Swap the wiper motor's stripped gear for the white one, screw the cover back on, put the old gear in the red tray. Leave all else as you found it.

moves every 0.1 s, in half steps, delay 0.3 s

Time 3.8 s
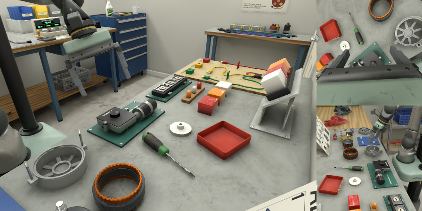C529 R466555377535591476411524463110e356493387

hold
B500495500
B501482500
B501466501
B501454501
B502452501
B501459500
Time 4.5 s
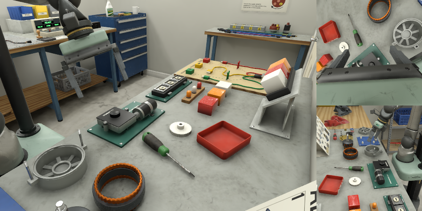C529 R464555373535591476411524462110e354493385

B500473500
B500490500
hold
hold
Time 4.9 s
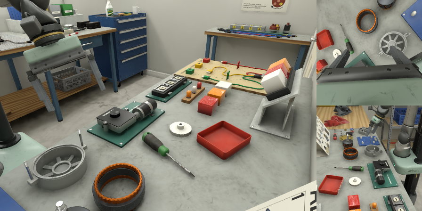C529 R453554356535591477411525462110e343493368

hold
hold
hold
R503502500500500500460
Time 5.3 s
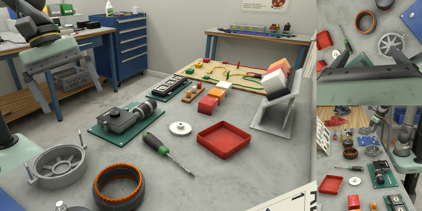C529 R453555356535591476411524462110e342493366

R512508506497500500460
R525518514494498499460
R542532525490498497482
R555540533486496498500
R562546537483494497500
